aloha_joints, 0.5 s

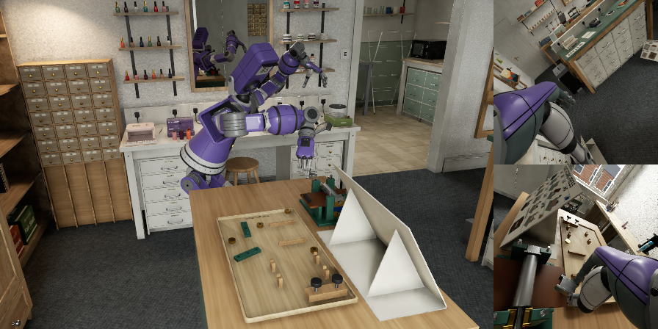R joints 148 63 -113 102 70 -109 120, 498 -418 1014, 2 0 -100, 2 -100 0, 8, tips 15 32 124, 15 65 125, 7 45 63, -10 43 55. L joints 147 78 -64 112 85 -114 47, 402 381 1205, 0 0 -100, -94 -34 0, 96, tips 15 12 123, 21 -106 124, 4 -106 125, -13 -107 122. Torso joints 374. Base. Camera 679 -1718 1580, -29 88 -37, 95 30 -2
[2.570, 1.357, -1.116, 1.958, 1.477, -1.984, 0.826, 1.00, 0.015, 0.012, 0.123, 0.021, -0.106, 0.124, 0.004, -0.106, 0.125, -0.013, -0.107, 0.122, 2.592, 1.107, -1.975, 1.777, 1.224, -1.900, 2.088, 0.08, 0.015, 0.032, 0.124, 0.015, 0.065, 0.125, 0.007, 0.045, 0.063, -0.010, 0.043, 0.055, 0.374, 0.000, 0.000, 0.000]

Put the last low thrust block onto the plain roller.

[2.572, 1.354, -1.115, 1.955, 1.478, -1.986, 0.825, 1.00, 0.015, 0.012, 0.123, 0.021, -0.106, 0.124, 0.004, -0.106, 0.125, -0.013, -0.107, 0.122, 2.581, 1.078, -1.968, 1.849, 1.157, -1.650, 1.792, 0.00, 0.020, 0.071, 0.104, 0.024, 0.022, 0.100, 0.007, 0.045, 0.063, -0.010, 0.043, 0.055, 0.374, 0.000, 0.000, 0.000]
